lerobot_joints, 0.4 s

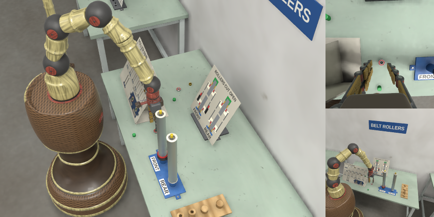R joints 4 16 40 99 0 24 -32, 516 -33 65, 1 0 -100, 48 -88 1, 48. Torso joints 167. Base. Camera 805 -1279 1539, -13 67 -73, 99 16 -3
{"j1.pos": 4.0, "j2.pos": 15.9, "j3.pos": 40.3, "j4.pos": 99.2, "j5.pos": -0.3, "j6.pos": 23.9, "j7.pos": -32.3, "grip.pos": 37, "t1.pos": 166.7, "forward.pos": 0.0, "left.pos": 0.0, "turn_left.pos": 0.0}

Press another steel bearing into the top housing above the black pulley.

{"j1.pos": 4.4, "j2.pos": 16.4, "j3.pos": 40.4, "j4.pos": 98.8, "j5.pos": -0.2, "j6.pos": 23.5, "j7.pos": -32.8, "grip.pos": 37, "t1.pos": 166.7, "forward.pos": 0.0, "left.pos": 0.0, "turn_left.pos": 0.0}
